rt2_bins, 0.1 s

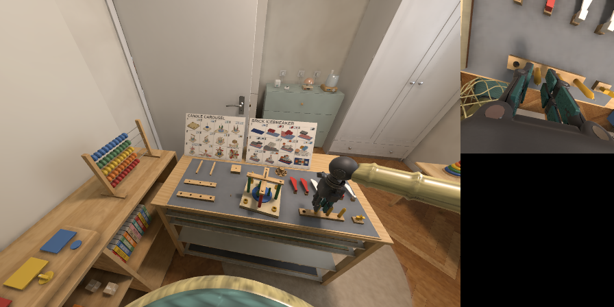R 638 -252 89, 0 0 -100, 11 -99 0, 26. Base. Camera 133 23 701, 76 22 -61, 28 -96 0

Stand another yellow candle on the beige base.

0 128 127 126 128 128 128 195 128 128 128
